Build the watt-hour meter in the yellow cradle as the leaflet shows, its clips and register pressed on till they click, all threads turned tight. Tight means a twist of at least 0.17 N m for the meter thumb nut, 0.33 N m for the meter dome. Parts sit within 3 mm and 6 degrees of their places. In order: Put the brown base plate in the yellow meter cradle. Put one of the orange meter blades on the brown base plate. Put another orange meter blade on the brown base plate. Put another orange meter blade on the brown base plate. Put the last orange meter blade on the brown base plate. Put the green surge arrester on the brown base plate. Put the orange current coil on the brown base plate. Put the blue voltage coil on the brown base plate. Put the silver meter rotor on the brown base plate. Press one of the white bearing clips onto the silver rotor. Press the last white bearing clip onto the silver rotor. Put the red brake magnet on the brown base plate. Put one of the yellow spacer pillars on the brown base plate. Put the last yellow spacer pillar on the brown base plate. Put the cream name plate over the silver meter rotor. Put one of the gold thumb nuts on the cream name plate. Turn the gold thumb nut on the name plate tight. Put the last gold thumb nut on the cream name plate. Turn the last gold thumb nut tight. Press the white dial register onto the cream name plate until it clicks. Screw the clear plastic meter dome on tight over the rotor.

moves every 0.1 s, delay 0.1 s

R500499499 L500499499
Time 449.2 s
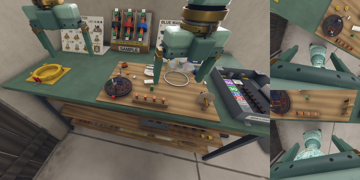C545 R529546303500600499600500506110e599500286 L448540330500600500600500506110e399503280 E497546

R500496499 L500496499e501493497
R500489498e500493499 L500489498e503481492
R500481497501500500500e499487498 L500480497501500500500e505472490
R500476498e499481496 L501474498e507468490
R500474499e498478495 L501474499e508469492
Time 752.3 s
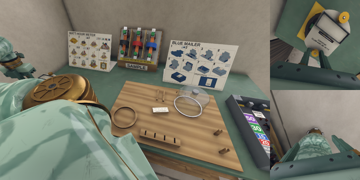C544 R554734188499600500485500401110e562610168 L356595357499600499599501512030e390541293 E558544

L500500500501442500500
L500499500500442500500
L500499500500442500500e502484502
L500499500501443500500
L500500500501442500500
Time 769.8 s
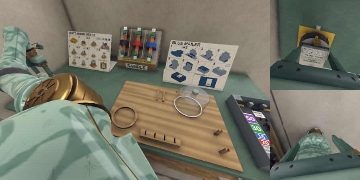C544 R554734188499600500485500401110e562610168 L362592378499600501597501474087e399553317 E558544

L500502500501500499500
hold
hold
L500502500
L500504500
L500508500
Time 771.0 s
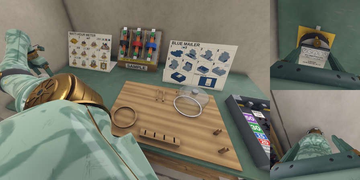C544 R553735189499600500485500401110e562610169 L362594379500600502597501474087e399554318 E558544

L499513499
L499510499
L499506499
L500502500
L500499500
L500497500
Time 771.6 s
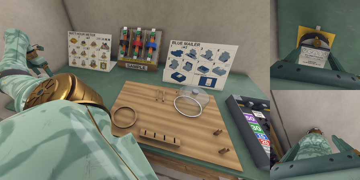C544 R554734188499600500485500401110e562610168 L362594378500600502597501474087e399554316 E558544

hold
hold
hold
L500497499500500500510
L500497499500500500509
hold
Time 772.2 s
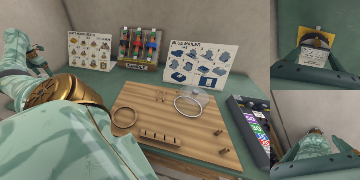C544 R554734188499600500485500401110e563610168 L362594377500600502597501474097e399554316 E558544

hold
hold
hold
L500495500
L502490500
L511485498
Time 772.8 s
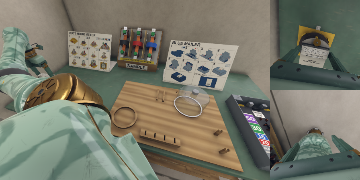C544 R554734188499600500485500401110e562610168 L362592378500600502597501474096e399553316 E558544

L522484496
L538488494
L553493492500500500496e490504473
L562498490e491500475
L565500489499500499493e493494481
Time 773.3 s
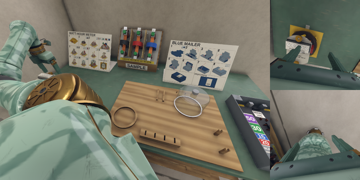C544 R554734188499600500485500401110e562610168 L382586375498600503597502474092e395554307 E558544

L567500489e495491488
L567499489499500498496e497490495
L566499489e499489502
L565499489499500499496e501487509
L566499490e504486517
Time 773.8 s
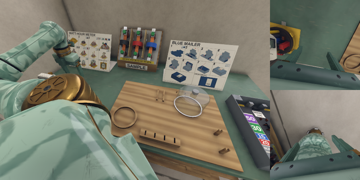C544 R554734188499600500485500401110e563610168 L417586369499600502597502474079e392549302 E558544

L567499490499500498495e506486522
L567500490e509487527
L566500490500500499496e514488534
L566499490e521488540
L567499489499500499496e525491543
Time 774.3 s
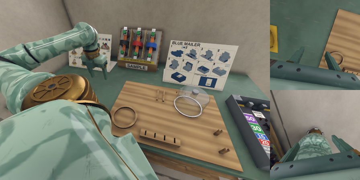C544 R554735189499600500485500401110e562611169 L454586363499600502597502475070e397542315 E558544

L567499489e533493546
L566498490500500499496e538495546
L565499490e546498545
L566499490500500499495
L567499490
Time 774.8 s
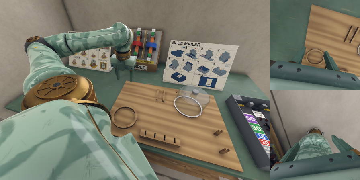C544 R554734188499600500485500401110e563610168 L490585358499600501597502475057e417537340 E558544

L566499490500500499496
L565499490
L566498489e566502520
L567498489
L566498490500500499500
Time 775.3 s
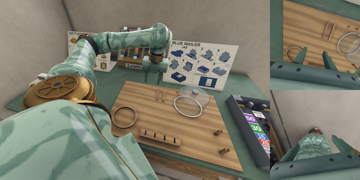C544 R554734188499600500485500401110e562610168 L522585352499600501597502475053e451540357 E558544

L566499490
L566499490500500499497
L566498490
L565498490
L557502491
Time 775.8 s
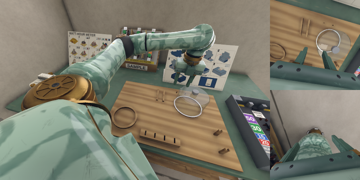C544 R554735188499600500485500401110e562611169 L562585346498600500597502475050e488540356 E558544

L546505493
L530507496
L515507498
hold
L501500500
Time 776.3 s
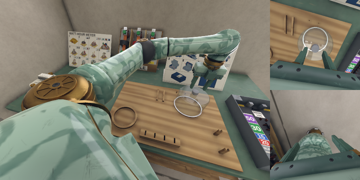C544 R554735189499600500485500401110e562611169 L579588344499600501597501475050e508541347 E558544

L500500500
hold
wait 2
L500503500
L500507500
L500513499
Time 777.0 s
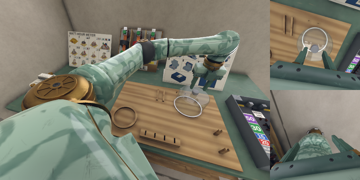C544 R554735189499600500485500401110e562611169 L580589344499600501597501475050e508542347 E558544

L500517500500501500500
L500514500
L499509500
L499504499
hold
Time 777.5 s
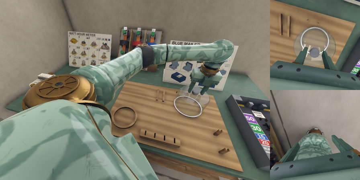C544 R554735189499600500485500401110e562611169 L580596344499600501597501474050e508546347 E558544

hold
L500499500500500500460
L500499500500500500460
L500500500500500500460
L500500500500500500490
L500500500500500500490
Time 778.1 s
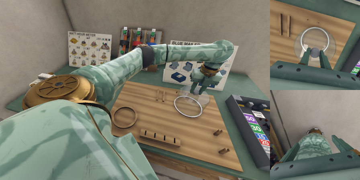C544 R554735189499600500485500401110e562611169 L580596344499600501597501474031e508546347 E558544

L500500500500500500490
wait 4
L500495500
L499489500
L493479501
L485470503
L472467508
L459468512
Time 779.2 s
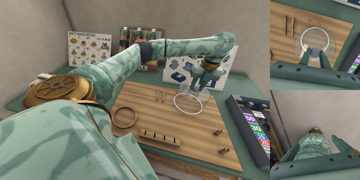C544 R554735189499600500485500401110e562611169 L576588344499600501597501474031e505541349 E558544

L448474515
L443481515e447495516
L440487515
L438491515
L437491515
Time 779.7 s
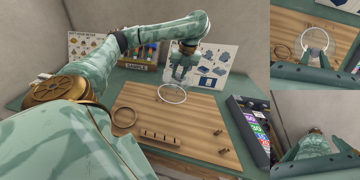C544 R554734188499600500485500401110e562610168 L549576352500600501597500474031e478536358 E558544

L437491514
L437492513
L437492512
L437492512
L436492511
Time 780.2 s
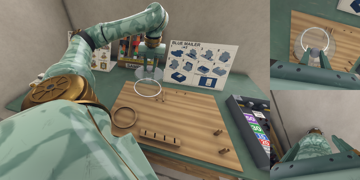C544 R554734188499600500485500401110e562610168 L515572360500600501597500474031e445536355 E558544

L436492510
L437492510
L436492509e454501466
L436492508e456493462
L435492508e459486458
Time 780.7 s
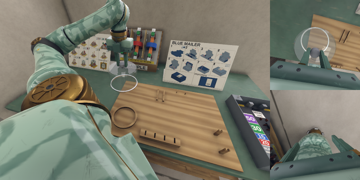C544 R554734188499600500485500401110e562610168 L480568366500600500597500474031e417538340 E558544

L436491507e465482457
L436491506e471478456
L436491505e477479458
L437491505e483490466
L437491505e487497472
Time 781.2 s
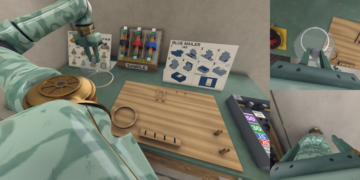C544 R554734188499600500485500401110e563610168 L444563370500600500597500474031e399529317 E558544

L437492503e490496475
L436492502
L436492501
L436493501
L436493501
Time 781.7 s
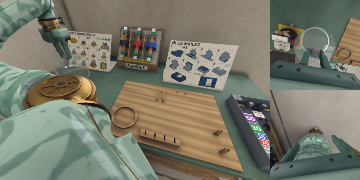C544 R554734188499600500485500401110e562610168 L409559372500600500597500474031e394528305 E558544

L436494500e501497500
L437495499e503496506
L438496499e505499514
L445499499e507499518
L455504499e509500518
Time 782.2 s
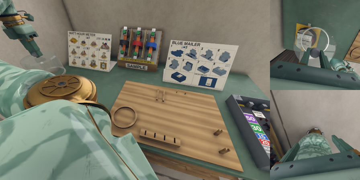C544 R554734188499600500485500401110e562610168 L377556372500600500597500474031e395527307 E558544

L472506498
L488506499
L497504500
hold
hold
